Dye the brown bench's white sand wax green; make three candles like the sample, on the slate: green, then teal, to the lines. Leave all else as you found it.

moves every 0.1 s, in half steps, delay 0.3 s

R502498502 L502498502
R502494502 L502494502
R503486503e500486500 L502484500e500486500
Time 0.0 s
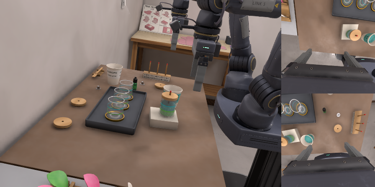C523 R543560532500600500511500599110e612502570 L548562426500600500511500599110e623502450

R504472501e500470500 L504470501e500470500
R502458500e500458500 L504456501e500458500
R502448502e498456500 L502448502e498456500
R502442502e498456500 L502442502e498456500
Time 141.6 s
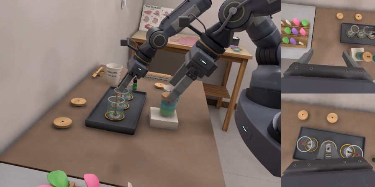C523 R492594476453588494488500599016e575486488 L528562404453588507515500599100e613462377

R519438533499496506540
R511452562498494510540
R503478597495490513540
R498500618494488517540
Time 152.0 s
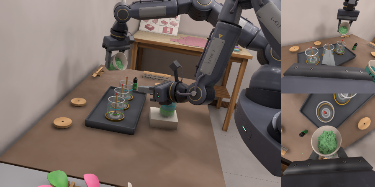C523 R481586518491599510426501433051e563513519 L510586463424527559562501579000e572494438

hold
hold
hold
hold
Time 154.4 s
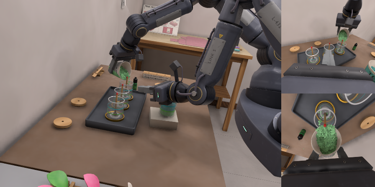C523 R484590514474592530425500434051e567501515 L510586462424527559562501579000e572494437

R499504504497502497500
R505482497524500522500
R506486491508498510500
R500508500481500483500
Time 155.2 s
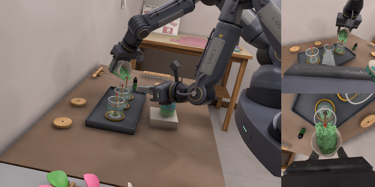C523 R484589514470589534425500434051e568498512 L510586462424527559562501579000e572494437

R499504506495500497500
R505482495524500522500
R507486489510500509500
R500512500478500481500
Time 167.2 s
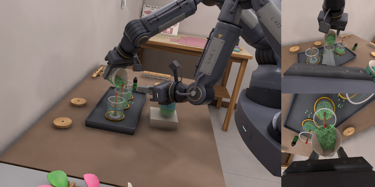C523 R481588491464585540425500434051e565497491 L510586463424527559562501579000e572494437

R502500502495500495500
R499500504488500489500
R493494505481500485500
R488486499481500483500
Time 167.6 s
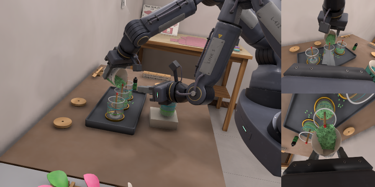C523 R481588491465585539425500434051e565497492 L510586463424527559562501579000e572494437

R484480478487500487500
R485480449493500494500
R489488424
R491498412
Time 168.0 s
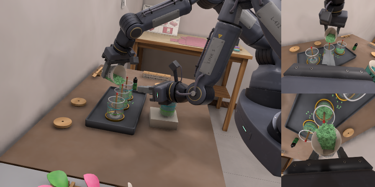C523 R479586491475592529425500434051e562502497 L510586463424527559562501579000e572494437

R499512422503500503500
R506520446508500508500
R511516468515498514500
R510506482519498517500
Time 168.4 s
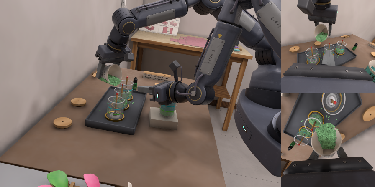C523 R477585478476593527425500434051e560505489 L510586463424527559562501579000e572494437

R509498490517500516500
R507492495517500516500
R510480494529500525500
R510472490536500531500e525488434
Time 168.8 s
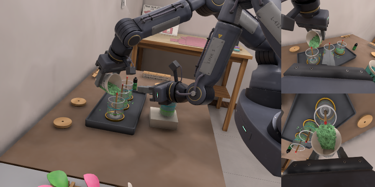C523 R478588469467587537426500433051e562504479 L510586463424527559562501579000e572494437

R505490495508500508500
R496514507478502481500
R496506509490502491500
R505486497515500516500
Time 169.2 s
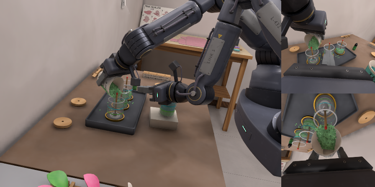C523 R479585468455573550426500433051e565502470 L510586463424527559562501579000e572494437

R506492491503498503500
R499512504480500481500
R498504508495500495500
R507484495522500521500
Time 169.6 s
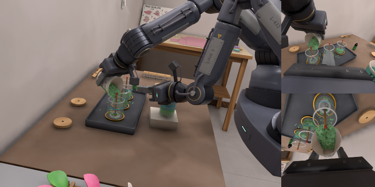C523 R479585468455574550425500433051e565502471 L509586463424527559562501579000e572494437

R506488491508498508500
R499510504481500483500
R498502508495502497500
R507482495522500521500
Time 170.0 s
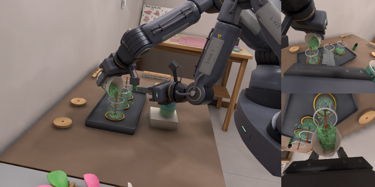C523 R479585468454573551426500433051e565502471 L510586463424527559562501579000e572494437

R506490491508498508500
R497510503481500483500
R498502508497500495500
R507482495522500519500e513496460
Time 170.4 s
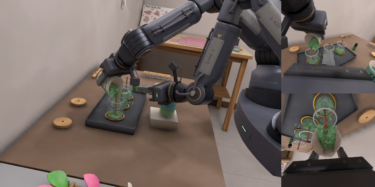C523 R479585468453572552426500433051e566501470 L509586463424527559562501579000e572494437

R509490490508500508500e502500490
R499510504481500483500
R499502506497500497500
R507482495524500522500
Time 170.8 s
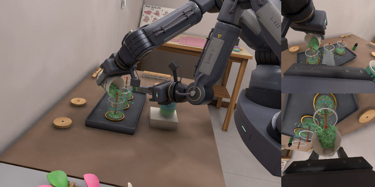C523 R479584467453571553425500433051e565502470 L509586462424527559562501579000e572494437

R507490489510500509500
R497512503478500481500
R493514513474500480500
R498504508489498493500
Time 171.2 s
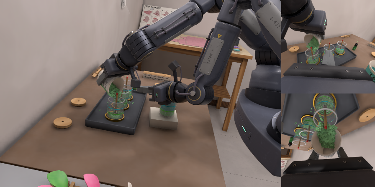C523 R480584467452569554425500433051e566502468 L510586463424527559562501579000e572494437

hold
R503496497
hold
hold
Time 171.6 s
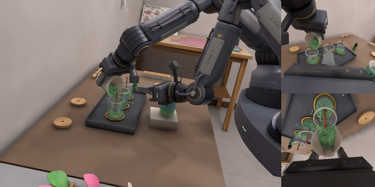C523 R479586469459579545426500433051e564502475 L509586463424527559562501579000e572494437

hold
hold
hold
hold
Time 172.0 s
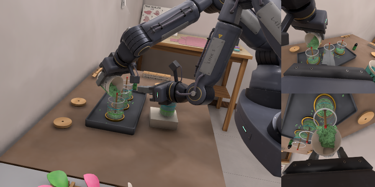C523 R479586469459579545426500433051e564502475 L510586462424527559562501579000e572494437

hold
Re493506511
Re489510520
R504494499507500506500e493508513
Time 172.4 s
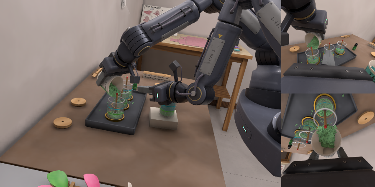C523 R479586469459579545426500433051e564502475 L510586462424527559562501579000e572494437

R510480492528500523500
R513474487536500533500
R505492495506500508500
R496512507480502481500
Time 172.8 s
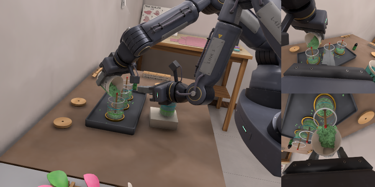C523 R479586469457576548426500433051e564503475 L509586463424527559562501579000e572494437

R496502507495502495500
R508486494517500516500
R506496493502498502500
R497512505479500483500
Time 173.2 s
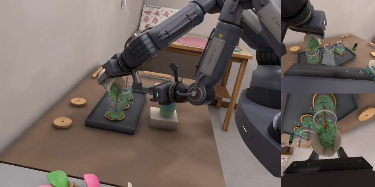C523 R479585468455573551425500434051e564503474 L509586463424527559562501579000e572494437

R499500506500500500500
R510482494524500522500
R508492492507498506500
R494512507476500478500
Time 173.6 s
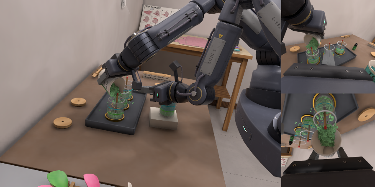C523 R479585468455574550425500434051e564503474 L510586462424527559562501579000e572494437

hold
hold
hold
R504496499502500502500
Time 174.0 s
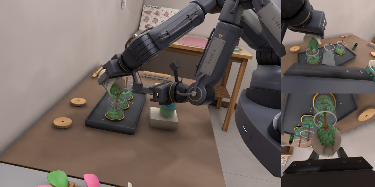C523 R479585468456575550425500434051e563503476 L510586462424527559562501579000e572494437

hold
R502498500
hold
hold
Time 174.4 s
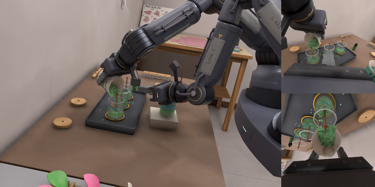C523 R479585468456575549425500433051e563503475 L510586462424527559562501579000e572494437

hold
hold
R500502502493500494500
R499506504487500487500
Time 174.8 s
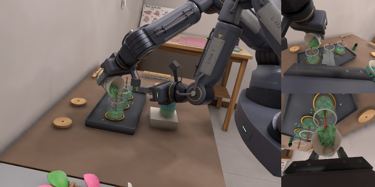C523 R479585468456575549425500433051e563503475 L510586462424527559562501579000e572494437

R496512507476500478500
R494512509467500472500
R488500516465500472500
R486484524467500476500
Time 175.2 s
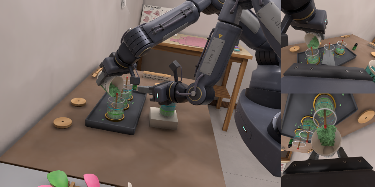C523 R479586469461580545425500433051e562505480 L510586462424527559562501579000e572494437

R489478532467504484500
R491482541463508494500
R498496547456514504500
R502510556451520509500
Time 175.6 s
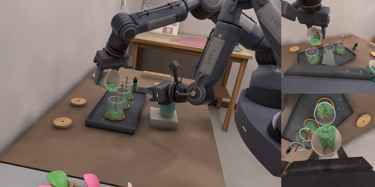C523 R476586473478595522425498434051e558510492 L509586462424527559562501579000e572494437

R506516557448524511500
R505518561446528510500
R507518561447530508500
R505518567447534508500
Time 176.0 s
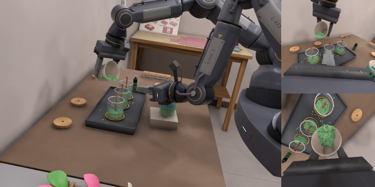C523 R475585482476597498420479444051e561509507 L510586463424527559562501579000e572494437

R505516569447538506500
R505516569448542504500
R504518571450546503500
R503518577451550501500
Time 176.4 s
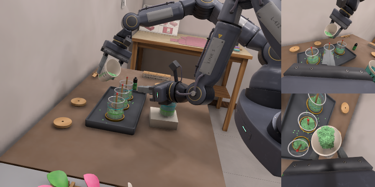C523 R476590497464586465412456481051e571514536 L510586463424527559562501579000e572494437

R504518583451552499500
R504520583452554495500
R505522587455558492500
R504522589458560488500
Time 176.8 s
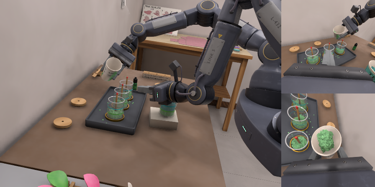C523 R476594513448570451415456529051e581525552 L510586463424527559562501579000e572494437

R504522589460562485500
R506522583467558484500
R506522571474548486500
R504522552482534488500
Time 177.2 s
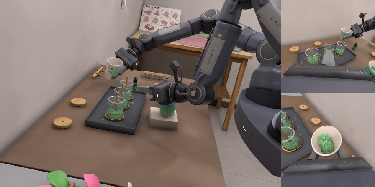C523 R477599532431558456435479573051e589531560 L510586463424527559562501579000e572494437

R504526530490522491500
R502530511495510497500
R502528500
R502522498
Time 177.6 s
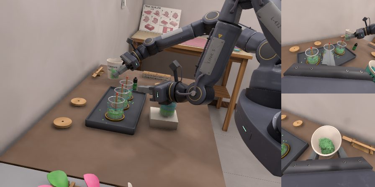C523 R478604545425558468459497591051e590532561 L510586463424527559562501579000e572494437

R502512498
R502508498502500500540
R500502498500500500540
R503500497500500500540
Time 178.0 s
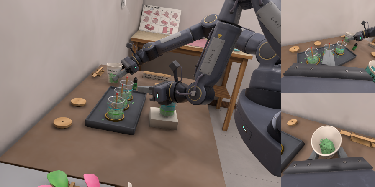C523 R478610547425559470463500593051e590536561 L510586463424527559562501579000e572494437

R503498497500500500540
R500498498500500500538
hold
hold
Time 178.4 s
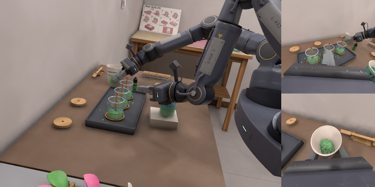C523 R478611547425559470463500593062e590537561 L510586463424527559562501579000e572494437

R502496498
hold
hold
hold
